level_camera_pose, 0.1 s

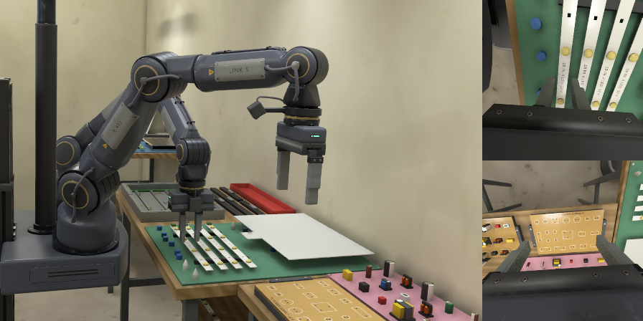R 112 207 1007, 0 100 0, -35 0 94, 110. L -110 430 1416, 0 100 -1, 94 0 34, 27. Base. Camera 465, 1 15 99, 100 -6 0
R528552502500600500465500594110 L472607604500600499594500534027 B500500500

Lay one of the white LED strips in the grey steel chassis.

L472610604
